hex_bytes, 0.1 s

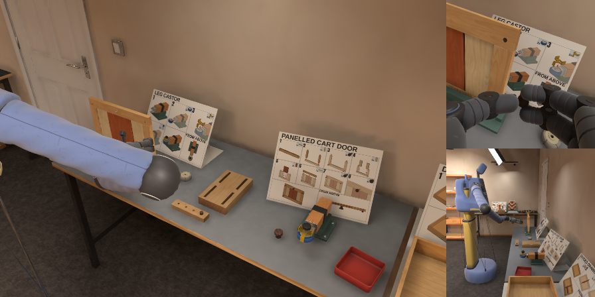R -356 890 1417, 33 31 89, 94 -21 -27, 1, tips 0 -14 158, 15 9 159, -15 10 159. Base. Camera 1101, -1 54 84, 100 2 0

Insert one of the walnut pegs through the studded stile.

88976683177688E899FF0800800800800800800800800800800800800
